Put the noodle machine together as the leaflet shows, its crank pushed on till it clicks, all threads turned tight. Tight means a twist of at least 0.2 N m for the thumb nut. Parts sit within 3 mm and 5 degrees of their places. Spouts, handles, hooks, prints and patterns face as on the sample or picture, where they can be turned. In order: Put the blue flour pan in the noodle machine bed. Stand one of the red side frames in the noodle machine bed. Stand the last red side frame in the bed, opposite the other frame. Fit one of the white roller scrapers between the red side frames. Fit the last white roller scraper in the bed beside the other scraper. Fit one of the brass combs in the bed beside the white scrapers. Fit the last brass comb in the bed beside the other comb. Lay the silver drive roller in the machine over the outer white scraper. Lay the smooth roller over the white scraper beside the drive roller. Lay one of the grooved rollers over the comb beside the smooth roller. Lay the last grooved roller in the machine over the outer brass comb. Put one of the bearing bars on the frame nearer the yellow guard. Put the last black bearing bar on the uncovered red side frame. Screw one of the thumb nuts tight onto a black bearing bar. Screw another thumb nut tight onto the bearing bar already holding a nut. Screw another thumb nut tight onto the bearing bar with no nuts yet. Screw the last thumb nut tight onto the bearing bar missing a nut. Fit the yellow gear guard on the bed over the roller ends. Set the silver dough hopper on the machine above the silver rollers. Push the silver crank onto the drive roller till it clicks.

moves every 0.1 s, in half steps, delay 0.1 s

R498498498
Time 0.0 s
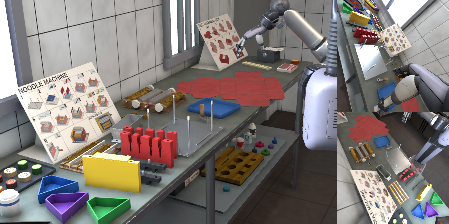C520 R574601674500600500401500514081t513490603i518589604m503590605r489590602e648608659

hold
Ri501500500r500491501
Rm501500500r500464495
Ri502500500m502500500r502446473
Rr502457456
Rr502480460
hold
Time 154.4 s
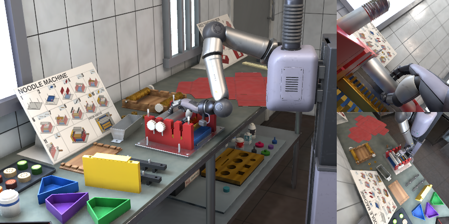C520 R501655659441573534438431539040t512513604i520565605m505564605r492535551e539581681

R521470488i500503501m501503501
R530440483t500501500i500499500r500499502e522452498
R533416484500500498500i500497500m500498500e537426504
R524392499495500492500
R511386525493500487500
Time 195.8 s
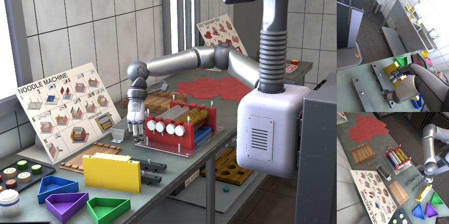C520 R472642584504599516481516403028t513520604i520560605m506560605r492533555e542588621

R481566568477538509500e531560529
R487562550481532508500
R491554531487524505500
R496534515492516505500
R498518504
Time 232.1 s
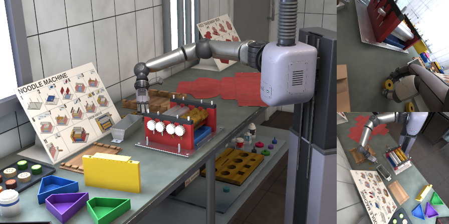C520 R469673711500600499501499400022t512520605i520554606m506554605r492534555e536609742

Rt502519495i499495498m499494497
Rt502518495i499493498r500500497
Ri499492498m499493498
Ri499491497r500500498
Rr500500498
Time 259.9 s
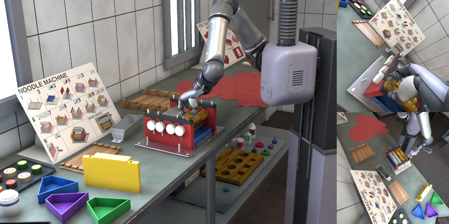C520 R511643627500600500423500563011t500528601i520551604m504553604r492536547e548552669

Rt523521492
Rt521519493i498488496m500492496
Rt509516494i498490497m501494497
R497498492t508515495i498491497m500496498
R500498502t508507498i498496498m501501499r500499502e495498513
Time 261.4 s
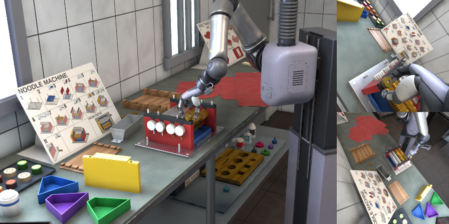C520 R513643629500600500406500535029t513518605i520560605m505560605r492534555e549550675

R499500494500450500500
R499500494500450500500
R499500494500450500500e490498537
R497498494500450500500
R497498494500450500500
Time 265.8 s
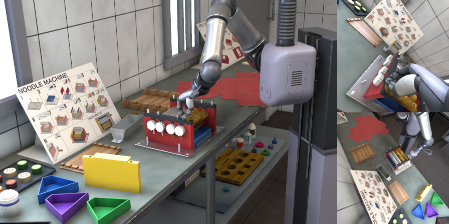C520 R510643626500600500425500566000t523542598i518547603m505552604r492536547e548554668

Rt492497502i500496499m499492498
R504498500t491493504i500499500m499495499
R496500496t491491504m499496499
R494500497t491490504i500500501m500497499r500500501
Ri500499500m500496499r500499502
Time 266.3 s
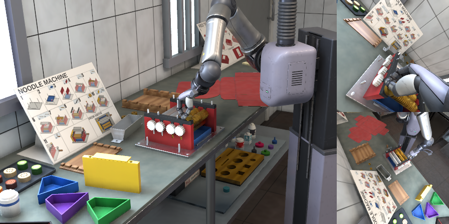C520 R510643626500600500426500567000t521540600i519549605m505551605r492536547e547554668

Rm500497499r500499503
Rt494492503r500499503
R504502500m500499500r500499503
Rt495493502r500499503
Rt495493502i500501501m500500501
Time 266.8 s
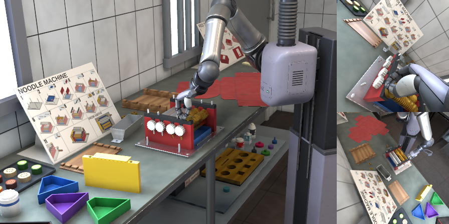C520 R508643626500600500426500567000t517536602i519548605m505549605r492535551e547554668

Rt495491502i501504501m500504501r500500502
Rt496487501i501509500m500509500r500500503
Rt496487501i500510500m500510500
Rt496489500i500508500
Rt496491500
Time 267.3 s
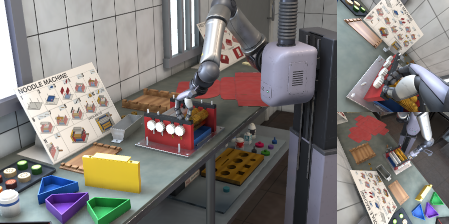C520 R509643626500600500426500567019t516525604i520555605m505556605r492534555e547555668

Rt496494500
Rt498498500
R500490498t500501500
R502472498t501503500
R497450506500498500500
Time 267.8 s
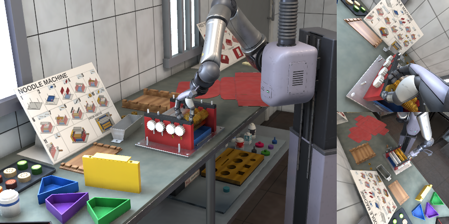C520 R509642626500600500425500567030t512517604i520560605m505559606r492534555e547554668

R487432528500490500500
R472432555500482500500e507466580
R453448588500476500500e499470605
R440470611500474500500e494480617
R433488626500472500500e495490623
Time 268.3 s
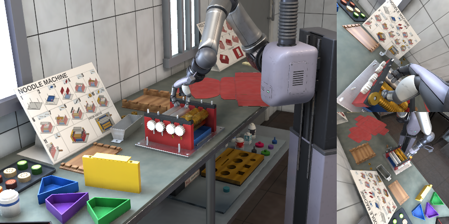C520 R504631635500600500420500559028t512519604i520560605m505559606r492534555e548548683

R431496630500472500500e497498625
R431498630500472500500e499506625
R431500630502472500500e501514623
R429500630502472500500e505522620
R429502630500470502500e509532618
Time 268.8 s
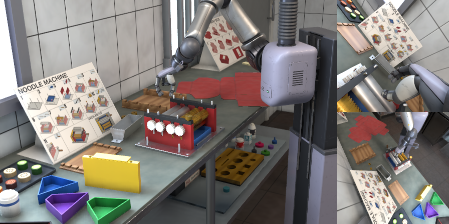C520 R491630658501600500410501544028t512519604i520560605m505559606r492534555e548549703

R429500630500470502500e512538615
R431500630500472502500e514546611
R429498630502472500500e515552603
R429500630502472500500e514558593
R429500630502472500500e511562585
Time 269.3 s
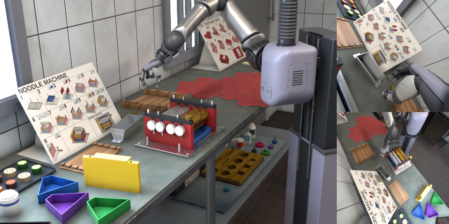C520 R476630684501600500403501526028t512519604i520560605m505559606r492534555e550556726

R429504630500472502500
R431514628500470502500
R434534620502468502500
R445566604502468502500
R456594581502468502500e478582535
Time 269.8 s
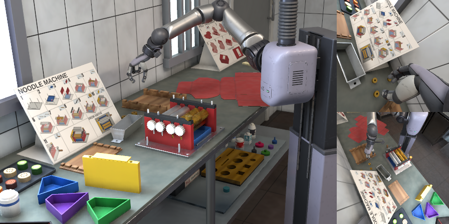C520 R461633712501600500400501503028t512519604i520560605m505559606r492534555e550572743

R472618553502472502500e474576523
R485622530502478502500
R496606515500484502500
R500576504500488500500
R502544500
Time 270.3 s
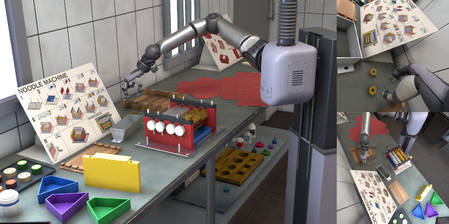C520 R456655721500600500401500487028t512519604i520560605m505559606r492534555e545584745

hold
hold
hold
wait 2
R502518498500500502500t500498500i500502500m500502500
R504538498
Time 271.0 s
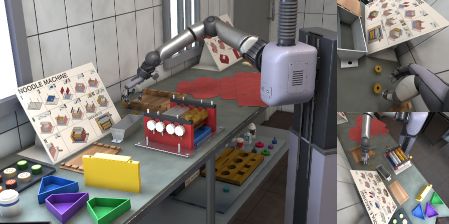C520 R456659722501600500401501485028t512519604i520560605m505559606r492534555e544585745

R504554498
R504558498
R502552498
R502544498
R502530498
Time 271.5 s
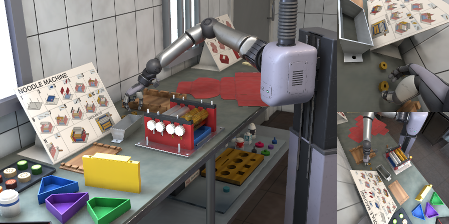C520 R456669721500600500401500485032t512517604i520562605m505561606r492534555e541587743

hold
hold
hold
hold
Rt500505500i500495500m500494500
hold
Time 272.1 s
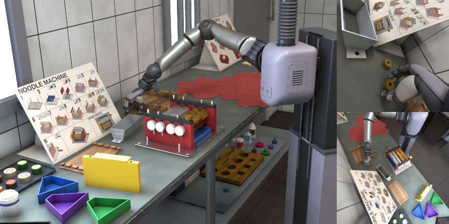C520 R456673721500600500401500485032t512517604i520562605m505561606r492534555e539588742

Rt500505500i500494500m500494500
Rt500504500i500494500m500494499
Rt500499500i500494500m500499499
Rt500501500i500499500m500498500
Rt501509498i499498499m500496499r500500499
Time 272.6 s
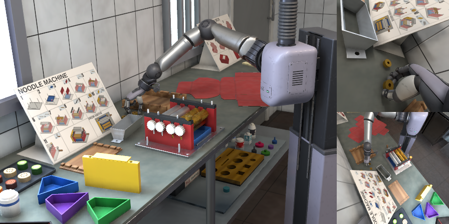C520 R456673721500600500401500485022t512520605i520554606m505555605r492534555e539588742

Rt502516496i499495498m500493498r500500497
Rt501513496i499495498m500494497
Rt501513497i499493498m500493497
Rr500500498
Rt501513497r500500498
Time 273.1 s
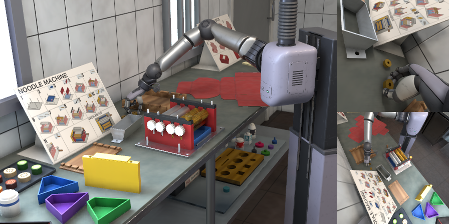C520 R456673721500600500401500485019t513523604i520554605m505553605r492534552e539588742

Ri499493498r500500498
Rt501514496r500500498
Rm499493497r500500498
Rt501515496i499492498r500501498
R502496498m500492497r500501498
hold
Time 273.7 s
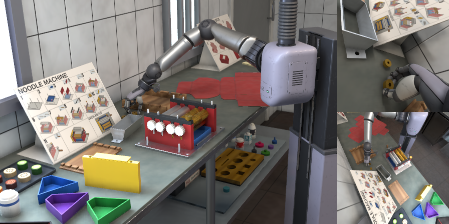C520 R456673721500600500401500485019t512523604i520554605m505553605r492535548e539588742

Rt502516495m500492497r500501499
hold
hold
R502478498t502517495i498491497e511500511
R502456498500498500500
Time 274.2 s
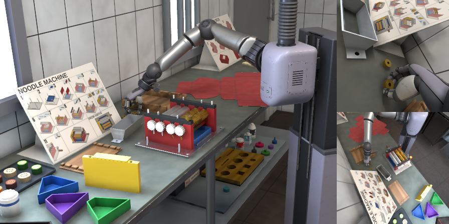C520 R456672721500600500401500485018t512523604i521554606m505553605r492536547e539588742

R502424498500490500500m500491497
R502400500500480500500
R502378498500468500500
R504368498500458500500
R505370489500452500500
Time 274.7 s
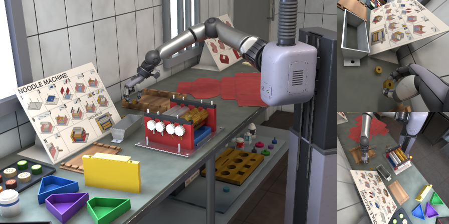C520 R456653721500600500404500471018t512523604i520554605m506553606r492536547e546587748

R508382481500450500500
R510402465500448500500
R515422452500448500500
R518440440500448500500
R519456430500450500500
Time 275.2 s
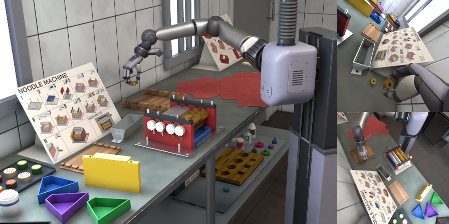C520 R457635716500600500418500443018t512523604i520554605m506553606r492536547e547586748

R522470421500450500500
R525482413500450500500e478500482
R526490409500450500500e476498478
R526494405500450500500e473498475
R526496403500450500500
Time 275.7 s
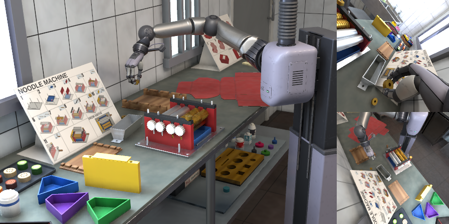C520 R462630700500600500443500418018t512523604i520554605m506553606r492536547e544584745

R528498402498450500500
R528500402500450500500
R528500402500450500500
R528498402500450500500
R528498402498450500500
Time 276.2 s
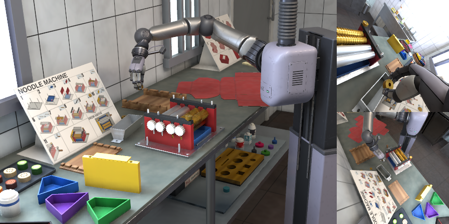C520 R467630679500600500477500403018t512523604i520554605m506553606r492536547e536582736

R528498402498450500500
R528500402498450500500
R528502404500450500500
R526506407500452500500
R525514415500452500500
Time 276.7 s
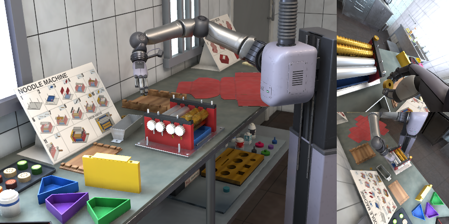C520 R472631662500600500508500400018t512523604i520554605m506553606r492536547e530582727

R524520423500454500500
R518528444500460500500t503517495m499491496
R512530462500470500500
R506522481
R505512491
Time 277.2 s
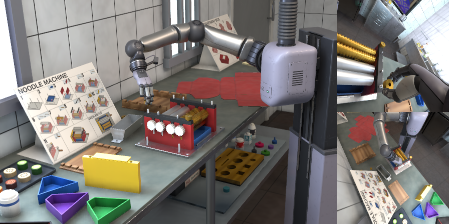C520 R475636650500600500535500406018t513523604i520554605m505553605r492536547e524584715

hold
hold
hold
hold
Re499512506
Re495522509
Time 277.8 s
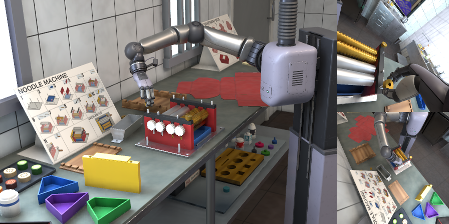C520 R475637649500600500537500407018t513523604i520554605m505553605r492536547e523585714

Re495532513
Re495532511
hold
hold
hold
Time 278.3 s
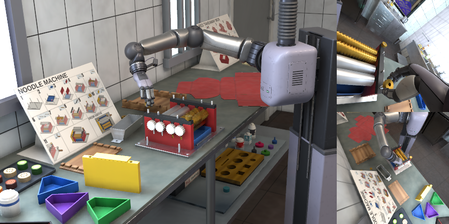C520 R475637649500600500537500407018t513523604i520554605m505553605r492536547e522590715

hold
hold
R502506498t501517495
R502514496
R502520496
R502520496
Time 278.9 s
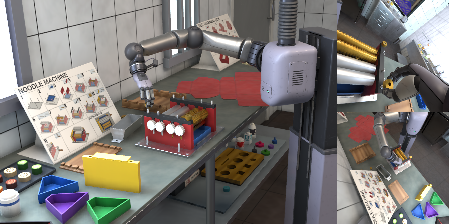C520 R475638649500600500537500407018t513523604i520554605m505553605r492536547e522591715

R502514498
hold
hold
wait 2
R502504500
R502510500500504500500
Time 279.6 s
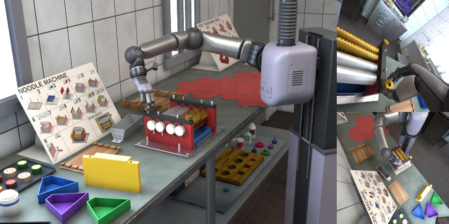C520 R475641649500600500537500407018t513523604i520554605m505553605r492536547e522592715

R502510500500526500500
R502504498500554500500
R502500500500582500500
R500500500500594500500e534468557
R502500500498574500500
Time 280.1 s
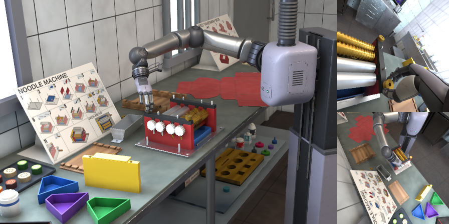C520 R475642649500600500508500400018t512523604i520554605m505553605r492536547e525589723

hold
hold
hold
hold
hold
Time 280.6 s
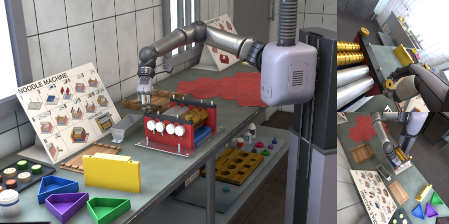C520 R475642649500600499483499401018t512523604i520554605m505553605r492536547e527587726

R501500492t501509498i500496499m500496498
R501498488t500499500i500499500m500499500
R508498481t500499500i500502500m500501500
R514498476t500498500i500503500m500503500
R517500474t500499500i500505500m500505500
R515500470t502501499i500504500
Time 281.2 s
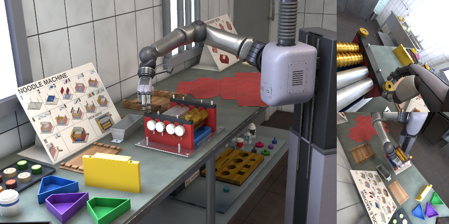C520 R476642647500600499483499402027t510516605i520556605m505555605r492536547e527586724

R509500469m500503500
R501500468500500500500t503506499
R491500473t502510499
R482500478t500512499
R474500485500500500500t497513499
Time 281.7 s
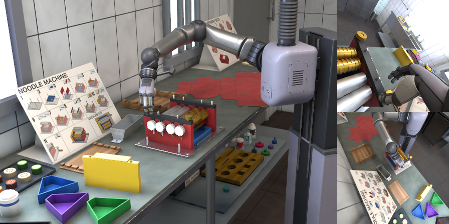C520 R477642643500600500483500402037t515510605i520559605m505558605r492536547e526585722

R471500493t494513498
R468500503
R471502515t490504499
R482502524t489498500
R493502529t491494501
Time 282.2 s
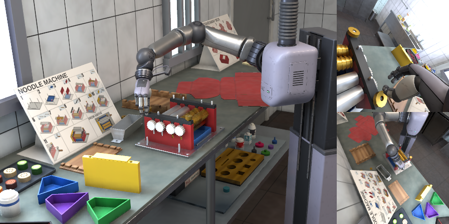C520 R473642641500600500482500402019t516528602i520559605m505559605r492536547e524586718

R505500528t493491502
R513500525t497488503
R522500516t500488503
R527500509t503489502
R528498499t505493501
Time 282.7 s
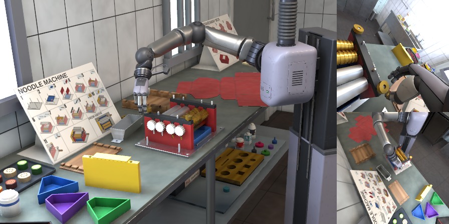C520 R473642647500600500483500402027t505520604i520559605m505559605r492536547e526587722

R527498491t506496500
R520498484t506499500
R516498476t505502500
R505498473t504504500
R497498472t502505500
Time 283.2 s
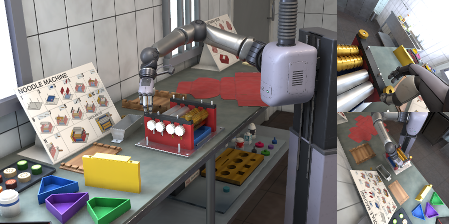C520 R477642645500600500483500402036t513511605i520559605m505559605r492536547e527585723

R489498475t501508499
R482498478t499510499
R476500486t496512499
R471500495t494512499
R471500507t492510499
